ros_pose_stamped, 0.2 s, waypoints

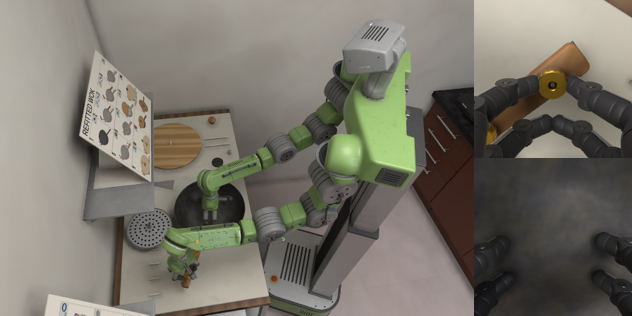R 491 150 31, 1 1 -100, -28 96 1, 69, tips 18 -43 146, 18 43 147, -18 43 146, -18 -43 147. L 488 445 104, 0 0 -100, 61 79 0, 18, tips 19 16 147, 18 -18 147, -18 -6 143, -18 6 143. Base. Camera 200 825 1327, 16 -61 -78, -96 -29 2
right_pose: {position: {x: 0.4910, y: 0.1496, z: 0.0309}, orientation: {x: -0.142, y: 0.990, z: 0.004, w: 0.005}}
right_gripper: {position: 0.0694}
right_thumb: {thumb_x: 0.0183, thumb_y: -0.0426, thumb_z: 0.1461}
right_index: {index_x: 0.0184, index_y: 0.0428, index_z: 0.1469}
right_middle: {middle_x: -0.0184, middle_y: 0.0427, middle_z: 0.1464}
right_ring: {ring_x: -0.0184, ring_y: -0.0427, ring_z: 0.1469}
left_pose: {position: {x: 0.4884, y: 0.4446, z: 0.1038}, orientation: {x: -0.321, y: -0.947, z: 0.000, w: 0.001}}
left_gripper: {position: 0.0177}
left_thumb: {thumb_x: 0.0189, thumb_y: 0.0160, thumb_z: 0.1473}
left_index: {index_x: 0.0184, index_y: -0.0177, index_z: 0.1465}
left_middle: {middle_x: -0.0184, middle_y: -0.0059, middle_z: 0.1430}
left_ring: {ring_x: -0.0184, ring_y: 0.0059, ring_z: 0.1429}
base: {forward: 0.0000, left: 0.0000, turn_left: 0.000}

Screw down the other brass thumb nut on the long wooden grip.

right_pose: {position: {x: 0.4880, y: 0.1458, z: 0.0171}, orientation: {x: -0.141, y: 0.990, z: 0.002, w: 0.000}}
right_gripper: {position: 0.0742}
right_thumb: {thumb_x: 0.0181, thumb_y: -0.0433, thumb_z: 0.1466}
right_index: {index_x: 0.0184, index_y: 0.0475, index_z: 0.1483}
right_middle: {middle_x: -0.0184, middle_y: 0.0427, middle_z: 0.1470}
right_ring: {ring_x: -0.0184, ring_y: -0.0497, ring_z: 0.1475}
left_pose: {position: {x: 0.4855, y: 0.4408, z: 0.1027}, orientation: {x: -0.441, y: -0.898, z: 0.000, w: 0.001}}
left_gripper: {position: 0.0189}
left_thumb: {thumb_x: 0.0189, thumb_y: 0.0171, thumb_z: 0.1473}
left_index: {index_x: 0.0184, index_y: -0.0188, index_z: 0.1465}
left_middle: {middle_x: -0.0184, middle_y: -0.0069, middle_z: 0.1429}
left_ring: {ring_x: -0.0184, ring_y: 0.0070, ring_z: 0.1429}
